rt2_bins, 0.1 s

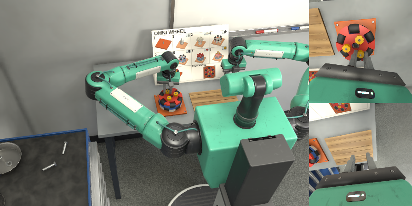R 495 -133 155, 1 0 -100, 0 -100 0, 35. L 520 181 89, 0 0 -100, 25 97 0, 20. Base. Camera -615 450 1362, 64 -11 -76, -17 -99 1

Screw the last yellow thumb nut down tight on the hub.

0 128 128 128 128 128 128 174 129 129 128 128 128 128 174 128 128 128
